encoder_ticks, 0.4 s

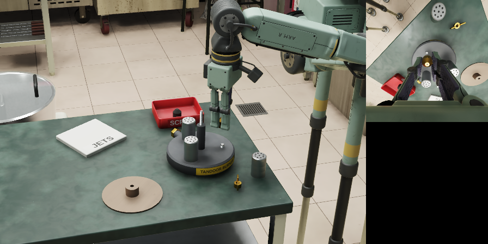R joints -103 110 70 100 66 105 -151, 529 342 111, 0 0 -100, 55 84 0, 21. Torso joints 547. Base. Camera 784 1562 803, -11 -86 -49, -99 13 0
878,3297,2841,3185,2801,3246,332,21,547,0,0,2048

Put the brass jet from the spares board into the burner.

858,3288,2894,3233,2815,3181,331,0,546,0,0,2048
